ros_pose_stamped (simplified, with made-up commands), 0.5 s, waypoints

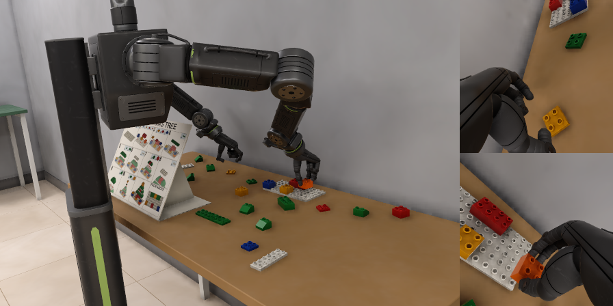R 523 -86 65, 0 -1 -100, 96 26 0, 26, tips 13 19 104, 20 57 105, 5 57 105, -9 36 47, -18 35 43. L 435 320 42, 0 0 -100, -81 59 0, 28, tips 13 -11 90, 13 -67 91, 5 -37 62, -8 -34 56, -18 -33 50. Base. Camera -146 -1202 506, 35 90 -25, 92 -38 -8
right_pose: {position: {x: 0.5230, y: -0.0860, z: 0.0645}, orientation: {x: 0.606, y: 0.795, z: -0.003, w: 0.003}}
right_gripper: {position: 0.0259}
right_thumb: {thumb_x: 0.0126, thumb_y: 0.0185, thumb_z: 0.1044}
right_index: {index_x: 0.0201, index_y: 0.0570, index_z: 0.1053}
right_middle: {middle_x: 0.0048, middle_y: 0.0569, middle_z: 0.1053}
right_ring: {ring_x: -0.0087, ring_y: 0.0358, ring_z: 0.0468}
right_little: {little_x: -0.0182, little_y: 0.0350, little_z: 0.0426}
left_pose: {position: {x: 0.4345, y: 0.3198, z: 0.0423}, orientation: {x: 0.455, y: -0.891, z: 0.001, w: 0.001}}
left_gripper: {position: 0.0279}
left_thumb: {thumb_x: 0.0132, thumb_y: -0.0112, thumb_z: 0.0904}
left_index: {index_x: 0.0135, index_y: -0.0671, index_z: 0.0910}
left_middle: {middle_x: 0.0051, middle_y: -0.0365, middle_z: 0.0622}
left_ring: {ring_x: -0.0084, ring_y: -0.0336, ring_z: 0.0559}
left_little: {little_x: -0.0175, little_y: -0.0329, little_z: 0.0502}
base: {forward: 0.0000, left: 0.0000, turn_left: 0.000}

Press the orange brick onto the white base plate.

right_pose: {position: {x: 0.5200, y: -0.0760, z: 0.0384}, orientation: {x: 0.592, y: 0.806, z: 0.001, w: 0.002}}
right_gripper: {position: 0.0116}
right_thumb: {thumb_x: 0.0151, thumb_y: 0.0437, thumb_z: 0.0963}
right_index: {index_x: 0.0179, index_y: 0.0435, index_z: 0.1013}
right_middle: {middle_x: 0.0043, middle_y: 0.0444, middle_z: 0.1009}
right_ring: {ring_x: -0.0084, ring_y: 0.0355, ring_z: 0.0470}
right_little: {little_x: -0.0178, little_y: 0.0350, little_z: 0.0425}
left_pose: {position: {x: 0.4350, y: 0.3192, z: 0.0429}, orientation: {x: 0.455, y: -0.891, z: 0.001, w: 0.001}}
left_gripper: {position: 0.0275}
left_thumb: {thumb_x: 0.0131, thumb_y: -0.0120, thumb_z: 0.0903}
left_index: {index_x: 0.0135, index_y: -0.0672, index_z: 0.0910}
left_middle: {middle_x: 0.0053, middle_y: -0.0365, middle_z: 0.0613}
left_ring: {ring_x: -0.0085, ring_y: -0.0345, ring_z: 0.0557}
left_little: {little_x: -0.0179, little_y: -0.0324, little_z: 0.0496}
base: {forward: 0.0001, left: 0.0000, turn_left: 0.000}
